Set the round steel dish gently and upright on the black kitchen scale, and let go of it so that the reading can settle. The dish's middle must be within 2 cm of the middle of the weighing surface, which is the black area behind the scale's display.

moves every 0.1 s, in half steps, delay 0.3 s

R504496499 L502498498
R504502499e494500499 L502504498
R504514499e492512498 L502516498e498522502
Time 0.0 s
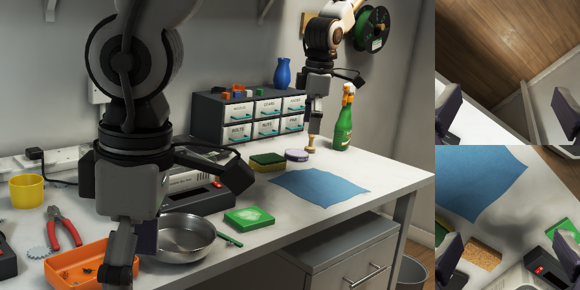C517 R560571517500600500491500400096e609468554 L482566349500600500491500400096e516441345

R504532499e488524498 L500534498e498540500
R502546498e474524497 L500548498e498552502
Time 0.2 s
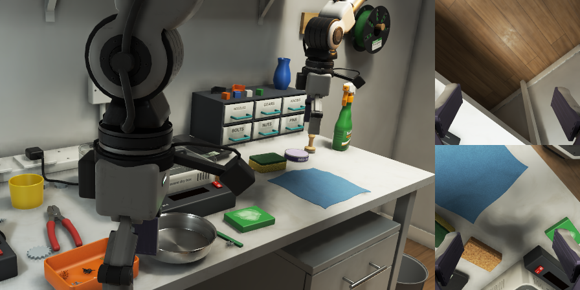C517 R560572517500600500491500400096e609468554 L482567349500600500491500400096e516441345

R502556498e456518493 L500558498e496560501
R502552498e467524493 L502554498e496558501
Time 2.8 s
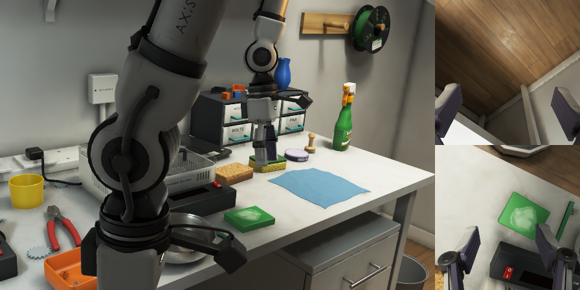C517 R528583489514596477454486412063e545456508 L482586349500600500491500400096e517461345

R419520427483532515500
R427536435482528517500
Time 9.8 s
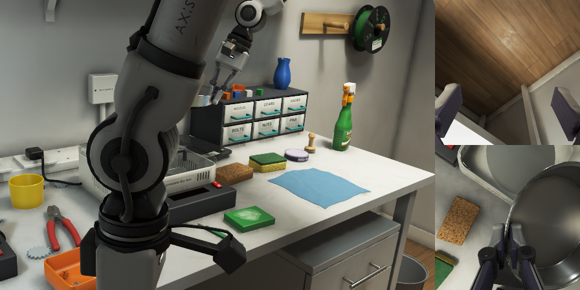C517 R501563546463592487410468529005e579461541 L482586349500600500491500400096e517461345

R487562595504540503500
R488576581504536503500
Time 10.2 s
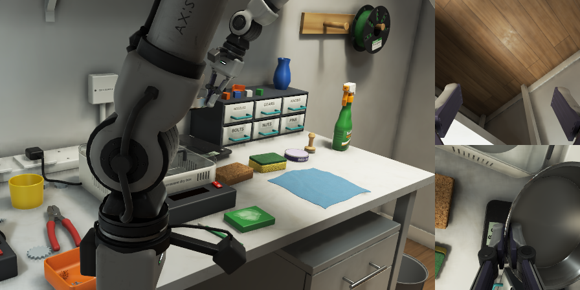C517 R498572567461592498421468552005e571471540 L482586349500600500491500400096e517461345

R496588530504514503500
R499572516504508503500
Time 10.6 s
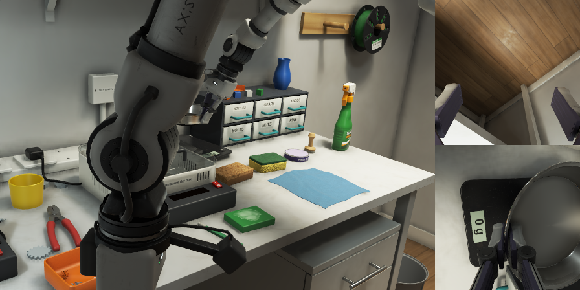C517 R495592580462592506432468566005e559489535 L481586349500600500491500400096e517461345

hold
hold
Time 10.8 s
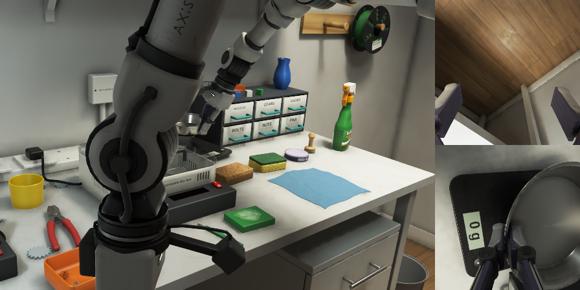C517 R495598581462592507433468567005e557495534 L481586349500600500491500400096e517461345

hold
hold
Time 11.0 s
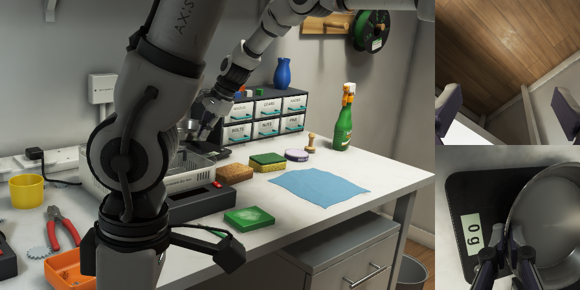C517 R495600581462592507433468567005e556497533 L482586349500600500491500400096e517461345

hold
R503494496
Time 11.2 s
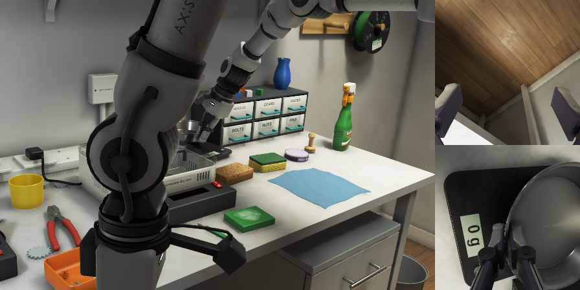C517 R495600581462592507433468567005e556497533 L482586349500600500491500400096e517461345

R503492496
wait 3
R503504496
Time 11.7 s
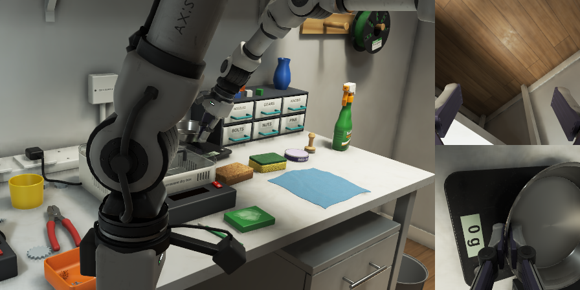C517 R495600581462592507433467567005e556497533 L482586349500600500491500400096e517461345

R501514496502500502500
R501518496
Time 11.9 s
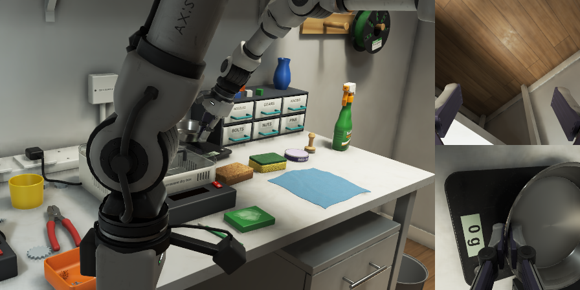C517 R495600581462592507433468567005e556497533 L482586349500600500491500400096e517461345

R501516496
R503510496
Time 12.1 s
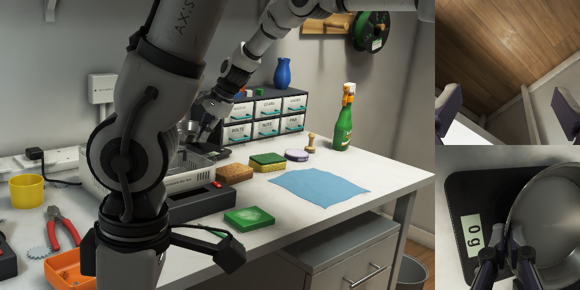C517 R495603580462592507433467567005e556499533 L482586349500600500491500400096e517461345

R503504496
R502502498
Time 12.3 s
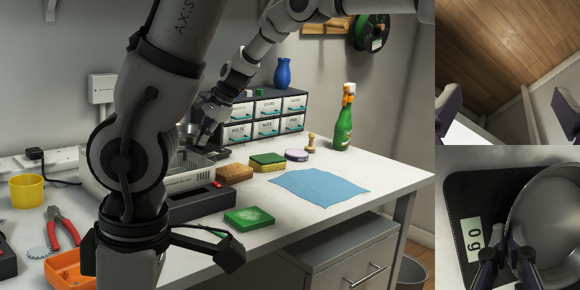C517 R495605580462592507433467567005e555501532 L481586349500600500491500400096e517461345

R502502498
hold
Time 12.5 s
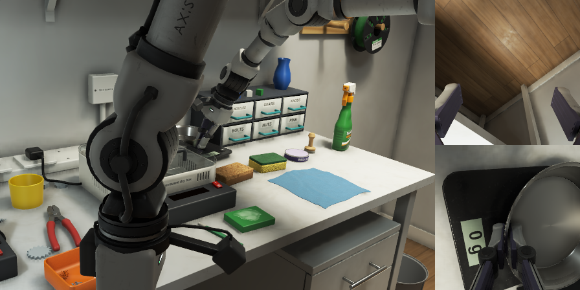C517 R495605580462592507434467567005e555502532 L482586349500600500491500400096e517461345

hold
R502500498
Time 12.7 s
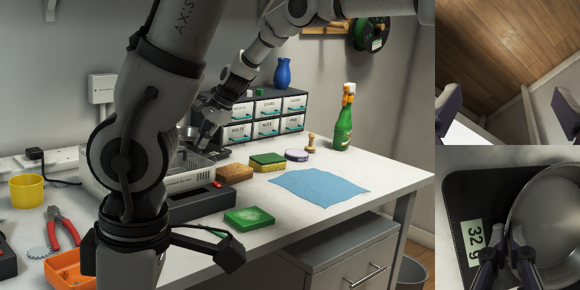C517 R495606580461592507434467567005e555503532 L482586349500600500491500400096e517461345

hold
hold
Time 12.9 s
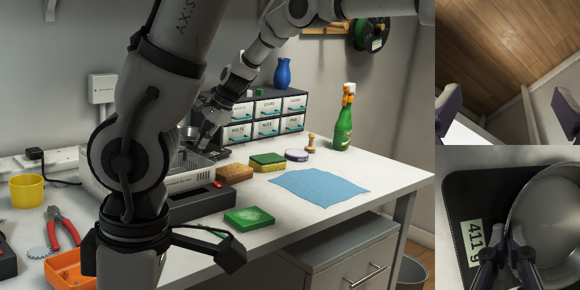C517 R495606580461592507434467567005e555503531 L482586349500600500491500400096e516461345

R502502498500500500530
hold
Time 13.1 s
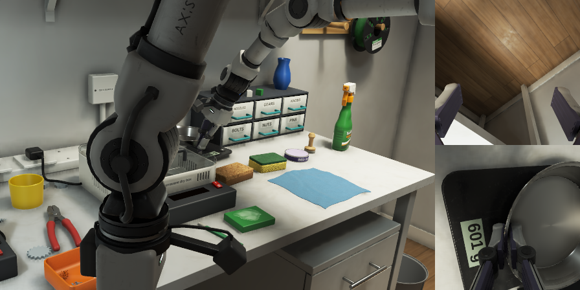C517 R495606580461592507434467567005e555503531 L482586349500600500491500400096e516461345

hold
hold
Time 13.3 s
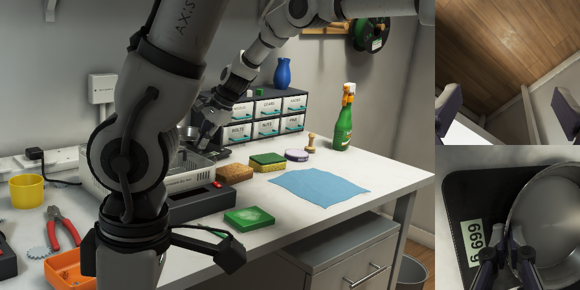C517 R495606580461592507434467567005e555503531 L482586349500600500491500400096e516461345

hold
hold
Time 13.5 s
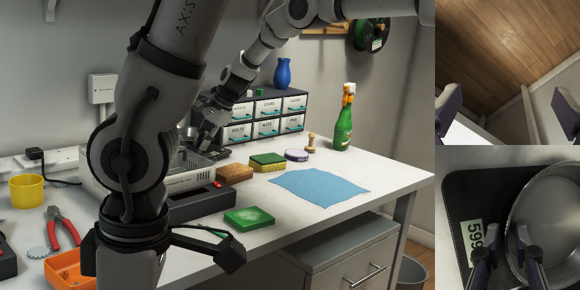C517 R495607580461592507434467567036e555504531 L481586349500600500491500400096e516461345

R505486495
R510472492
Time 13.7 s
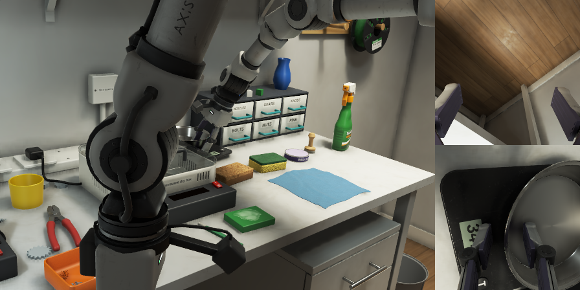C517 R495607580461592507434467567036e555504531 L482586349500600500491500400096e516461345

R515454489
R520436484
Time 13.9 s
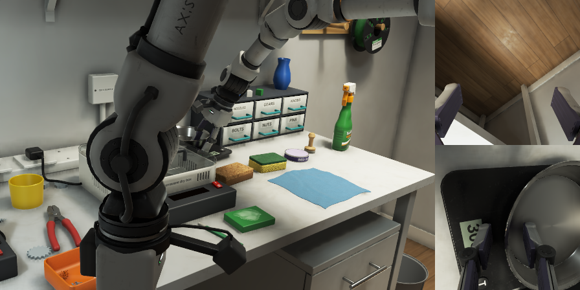C517 R495606580461592507434467567036e555503532 L482586349500600500491500400096e517461345

R520422480
R521416478
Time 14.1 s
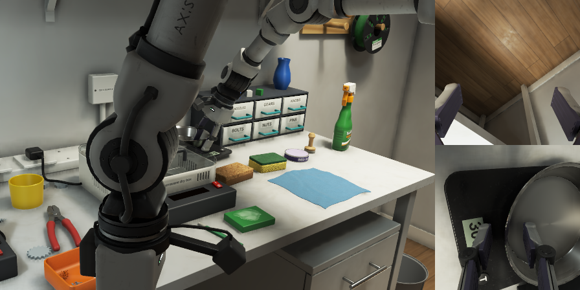C517 R496602579461592507434467567036e556497533 L481586349500600500491500400096e517461345

R520416480
R518416481
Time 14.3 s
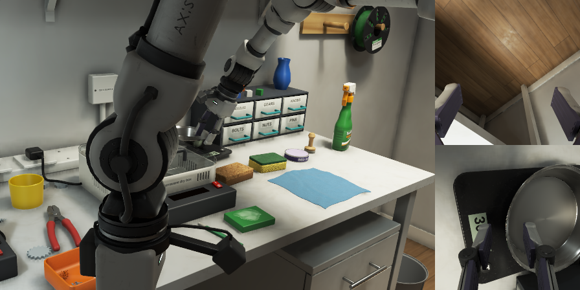C517 R498595578461592508434466567036e560488536 L482586349500600500491500400096e517461345

R518424483
R515438487
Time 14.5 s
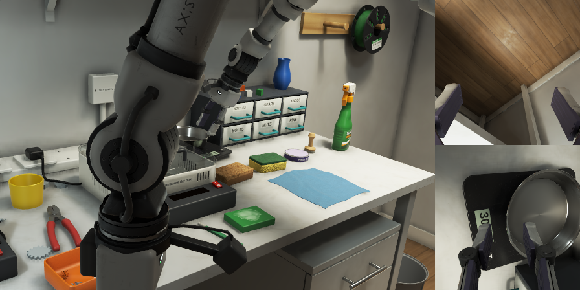C517 R500587576461592507434466567036e566480539 L482586349500600500491500400096e516461345

R512460490
R507480493
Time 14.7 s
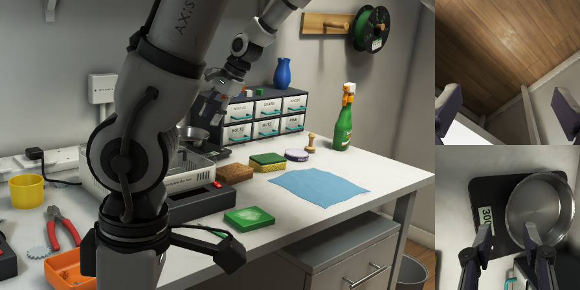C517 R501580574461592507434466567036e571474541 L482586349500600500491500400096e516461345

hold
hold
